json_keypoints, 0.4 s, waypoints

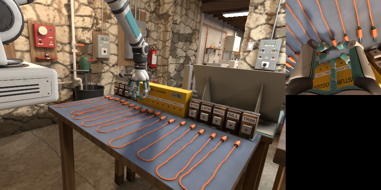R 661 102 838, 0 0 -100, 98 18 0, 44, tips 0 -30 147, 28 -9 147, 17 24 147, -17 24 147, -29 -9 147. Base. Camera 4 -519 1074, 72 65 -24, 68 -74 6
{"arm": {"points": [661.3, 102.2, 958.4, 630.0, 96.4, 838.4, 692.5, 108.2, 838.4], "thumb": [0.0, -30.0, 146.5], "index": [27.9, -9.3, 146.8], "middle": [17.4, 24.0, 146.7], "ring": [-17.4, 24.0, 146.7], "little": [-28.5, -9.2, 146.8]}, "base": [0.0, 0.0, 0.000]}

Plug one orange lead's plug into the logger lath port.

{"arm": {"points": [638.5, 105.5, 894.3, 606.3, 100.8, 774.4, 669.6, 109.8, 774.1], "index": [28.2, -9.5, 146.9], "middle": [17.5, 24.5, 146.9], "ring": [-17.5, 24.5, 146.9], "little": [-28.9, -9.4, 146.9]}}
